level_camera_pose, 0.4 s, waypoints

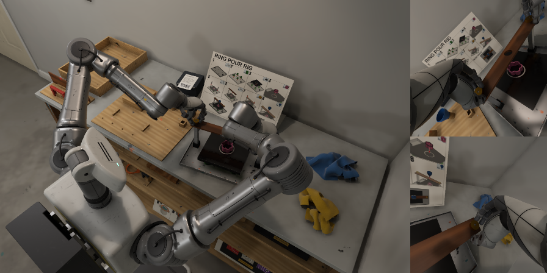R 230 962 768, 0 100 0, 98 0 19, 36, tips 14 24 134, 26 76 135, 7 76 135, -11 43 71. L -42 962 888, 1 100 0, -76 0 -65, 19, tips 16 -34 133, 25 -65 134, 6 -73 135, -11 -45 61. Base. Camera 2002, 0 77 64, 100 0 0
R557741442500600500598500519036t500500500i500500500m500500500r500500500 L490740472501600500424500435019t500500500i500500500m500500500r500500500 B500500500

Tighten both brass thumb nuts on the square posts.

R557741442500600500598500519034t500502500r500500501 L489741472500600500424500435035t499508502i501489502m501497500r500502509
